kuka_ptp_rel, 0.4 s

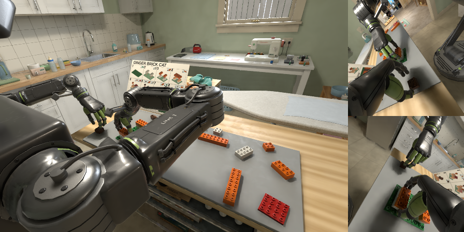R joints 92 13 -99 98 86 -43 9, 405 126 55, 0 2 -100, 19 98 2, 68, tips 15 6 124, 23 89 125, 6 89 125, -10 43 56, -22 41 51. L joints 44 73 -41 106 113 -78 -62, 387 299 60, 1 -3 -100, -6 100 -3, 46, tips 15 -16 124, 24 -77 125, 6 -77 125, -10 -40 66, -21 -39 59. Torso joints 377. Base. Camera -1 -407 490, 72 47 -51, 52 -86 -6

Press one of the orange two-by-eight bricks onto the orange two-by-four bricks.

R: PTP_REL {A1 3.38, A2 3.46, A3 2.65, A4 0.59, A5 7.54, A6 -3.02, A7 -6.11}
R: GRIP(77.3)
R: SET_thumb({thumb_x -0.1, thumb_y 3.1, thumb_z 1.5})
R: SET_index({index_x 0.0, index_y -1.9, index_z 0.3})
R: SET_middle({middle_x 0.0, middle_y -2.2, middle_z 0.2})
R: SET_ring({ring_x 0.0, ring_y -1.2, ring_z 4.3})
R: SET_little({little_x 1.3, little_y -1.8, little_z 6.6})
L: PTP_REL {A1 0.40, A2 0.00, A3 0.14, A4 0.11, A5 0.12, A6 -0.37, A7 0.38}
L: GRIP(45.6)
SET_torso({t1 -3.1})
